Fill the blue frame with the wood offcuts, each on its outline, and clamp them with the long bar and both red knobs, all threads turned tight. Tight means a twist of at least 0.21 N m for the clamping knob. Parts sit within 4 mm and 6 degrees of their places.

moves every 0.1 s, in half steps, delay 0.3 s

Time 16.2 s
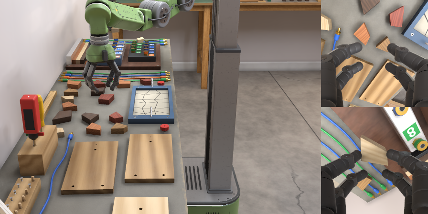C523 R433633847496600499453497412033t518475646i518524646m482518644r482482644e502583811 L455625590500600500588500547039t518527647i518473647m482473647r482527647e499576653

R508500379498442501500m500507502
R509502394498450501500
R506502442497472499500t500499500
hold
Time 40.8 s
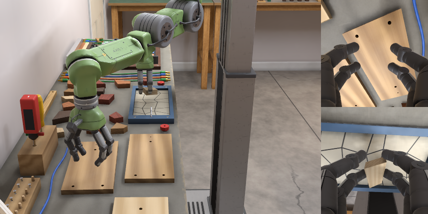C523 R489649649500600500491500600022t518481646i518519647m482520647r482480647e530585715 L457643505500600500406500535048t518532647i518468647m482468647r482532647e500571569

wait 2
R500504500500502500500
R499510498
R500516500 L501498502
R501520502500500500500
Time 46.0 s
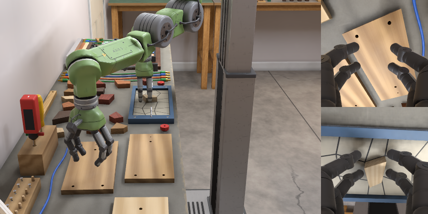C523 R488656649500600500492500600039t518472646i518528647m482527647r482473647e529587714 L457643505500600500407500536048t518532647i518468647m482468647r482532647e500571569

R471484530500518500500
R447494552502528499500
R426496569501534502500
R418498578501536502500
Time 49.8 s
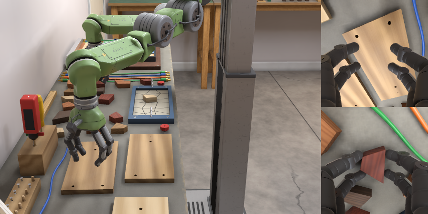C523 R433659698500600500579500562034t518474647i518524647m482524647r482477647e510589710 L457643505500600500407500536048t518532647i518468647m482468647r482532647e500571569

R503482501t500506499i500492498
R503470503m500494499
R503462503500502500500
R508458499500518500500
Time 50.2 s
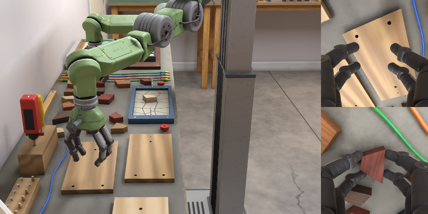C523 R433658698500600500579500562032t519475646i518523646m482522646r482478646e510589710 L457643505500600500407500536048t518532647i518468647m482468647r482532647e500571569

R518458495500536500500
R549462483499556498500
R581466471499570498500
R598476465500574500500
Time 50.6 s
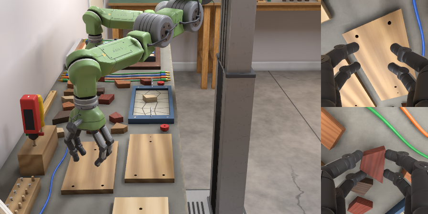C523 R435649698499600500586500551032t519475646i518523646m482522646r482478646e512587710 L457643505500600500407500536048t518532647i518468647m482468647r482532647e500571569

R602484464500574500500
R604488463499576498500
R602488464497576499500
R602490464499576498500e561514537 Le499498498
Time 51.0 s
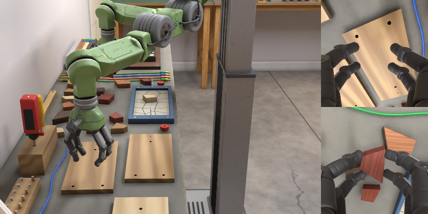C523 R454643690499600501600501499032t519475646i518523646m482522646r482478646e528588712 L457643505500600500407500536048t518532647i518468647m482468647r482532647e500571569

R602492464499576498500
R600492464499576498500
R599496467497576499500
R587508471497576497500
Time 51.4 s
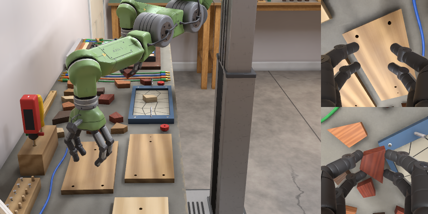C523 R476641682499600501584502445032t519475646i518523646m482522646r482478646e542590721 L457643505500600500407500536048t518532647i518468647m482468647r482532647e500571569

R570518476497572497500
R545530483499558498500
R525538493499540498500
R510530498499520498500
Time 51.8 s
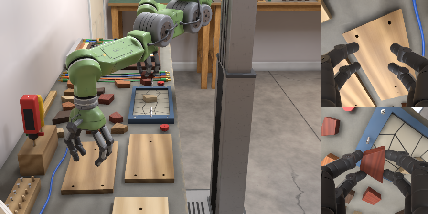C523 R495643675499600500537501407032t519475646i518523646m482522646r482478646e545593731 L457643505500600500407500536048t518532647i518468647m482468647r482532647e500571569

R504520500
hold
hold
hold
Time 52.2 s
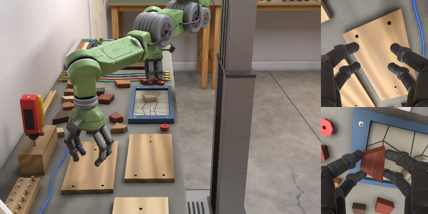C523 R497649674500600501524501403032t519475646i518523646m482522646r482478646e545596733 L457643505500600500407500536048t518532647i518468647m482468647r482532647e500571569

R498506501499494498500
R496512500499490498500
R497518499
R502522499
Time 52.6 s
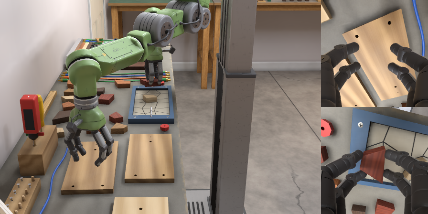C523 R496649674500600500526500403032t519475646i518523646m482522646r482478646e545596733 L457643505500600500407500536048t518532647i518468647m482468647r482532647e500571569

R502520499
R502516499500500500500
R503512503504500499500
R501506504507500497500
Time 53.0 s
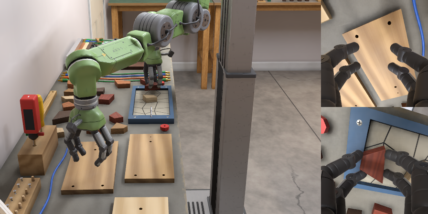C523 R496654673501600500529500404032t519475646i518523646m482522646r482478646e545598732 L457643505500600500407500536048t518532647i518468647m482468647r482532647e500571569

R501506502
R501510502
hold
hold
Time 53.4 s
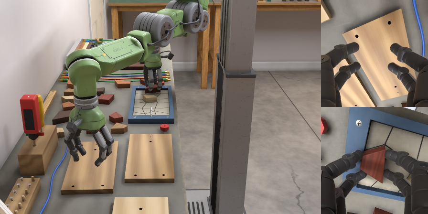C523 R496656673502600504529503404032t519475646i518523646m482522646r482478646e543598731 L457643505500600500407500536048t518532647i518468647m482468647r482532647e500571569

hold
Rt500504499i500494499m500496499r500505499
Rt500501500i500498500m500498500r500502500
Rt500499500i500501500m500501500r500499500
Rt500499500i500501500m500501500r500499500
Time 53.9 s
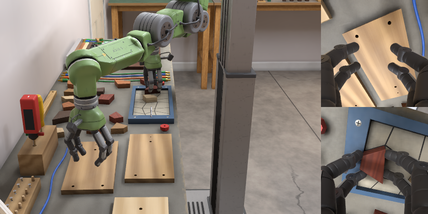C523 R496657673502600504529503404032t519475646i518523646m482522646r482478646e543598731 L457643505500600500407500536048t518532647i518468647m482468647r482532647e500571569

Rt500498500i500502500m500502500r500498500
Rt500498500i500502500m500503500r500497500
Rt500495500i500505500m500506500r500493500
Rm500506500
Rt500498500i500504500
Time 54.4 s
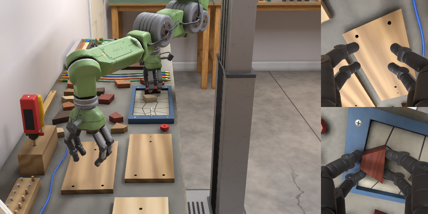C523 R496657674502600504529503404036t519473647i518525647m482524646r482476647e543598731 L457643505500600500407500536048t518532647i518468647m482468647r482532647e500571569

hold
Rr500499500
R503492501m500501500
R503482501
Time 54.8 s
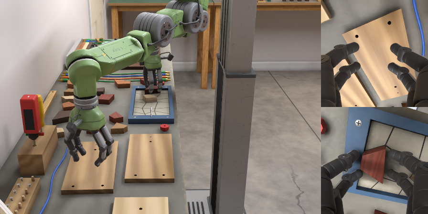C523 R496657674502600504529503404045t519469647i518530647m482530646r482470647e543598731 L457643505500600500407500536048t518532647i518468647m482468647r482532647e500571569

R503470503
R501460504
R501456508500504500500
R500458523500508500500
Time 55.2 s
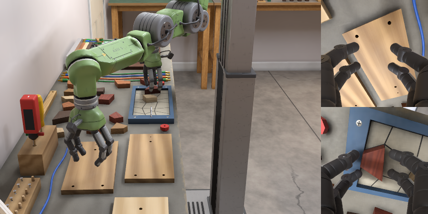C523 R496653674502600504529503404045t519469647i518530647m482530646r482470647e543598731 L457643505500600500407500536048t518532647i518468647m482468647r482532647e500571569

R495468560498510501500
R489482594499512503500
R491498606499514503500
R493512599499514503500
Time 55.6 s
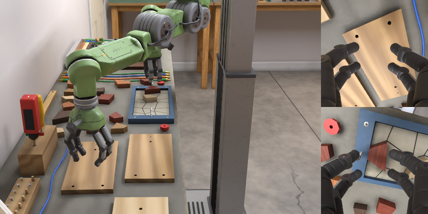C523 R495644682502600502523502403045t519469647i518531647m482530646r482470647e548594732 L457643505500600500407500536048t518532647i518468647m482468647r482532647e500571569

R494522579499514503500
R495526560499514503500
R496522540499510503500
R498516524501506502500
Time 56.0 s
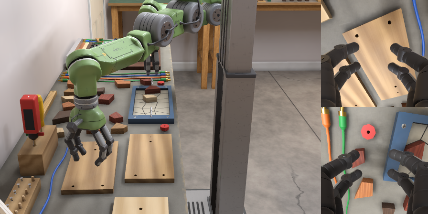C523 R493646700501600500514500401045t519469647i518531647m482530646r482470647e564590725 L457643505500600500407500536048t518532647i518468647m482468647r482532647e500571569

R501510513501504502500
hold
hold
hold
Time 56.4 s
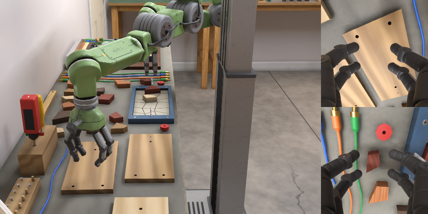C523 R493650705500600500508500400045t519469647i518531647m482530646r482470647e568590720 L457643505500600500407500536048t518532647i518468647m482468647r482532647e500571569

R499512503t500503500i500497500m500498500r500503500
R499526503t500502500
R500536504t500506498i500491498m500492498r500508498
R500538504t500503500i500497500m500496500r500503500
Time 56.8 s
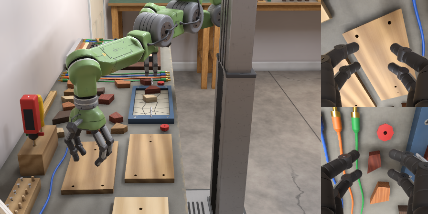C523 R492652705500600500508500400043t519471647i518529647m482530646r482471647e568591720 L457643505500600500407500536048t518532647i518468647m482468647r482532647e500571569

R501532504t500504499i500496499m500496499r500504499
R503520501t500500501i500501501m500501501r500499501
R501510502m500501501
Re500526504
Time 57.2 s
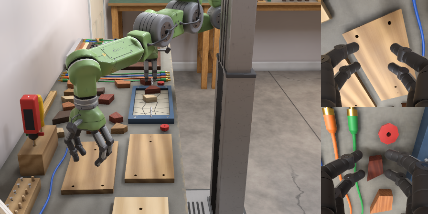C523 R492658706500600500508500400034t519475646i518525646m482525646r482475646e568593719 L457643505500600500407500536048t518532647i518468647m482468647r482532647e500571569

Ri500501500e500526504
Re500520504
hold
hold
